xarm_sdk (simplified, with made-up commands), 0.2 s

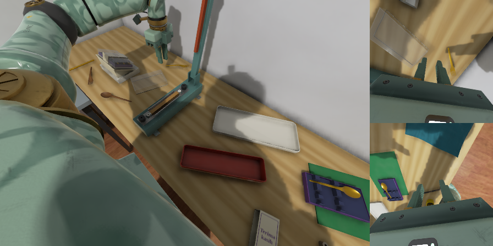R 402 -416 175, -1 0 -100, -81 -58 0, 40. L 560 509 76, -2 -1 -100, 98 21 -2, 24. Base. Camera 253 49 422, 36 37 -86, 72 -69 0
right.set_servo_cartesian([402.0, -416.4, 175.3, 179.8, 0.3, -54.4])
right.set_gripper_position(308)
left.set_servo_cartesian([560.1, 509.2, 75.5, -178.7, 0.0, 102.3])
left.set_gripper_position(187)
base.move(0.0, 0.0, 0.0)

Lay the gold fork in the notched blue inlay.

right.set_servo_cartesian([402.0, -416.5, 175.2, 179.7, 0.3, -54.4])
left.set_servo_cartesian([584.5, 513.9, 63.8, -179.1, -0.2, 111.8])
base.move(0.0, -0.2, 0.0)
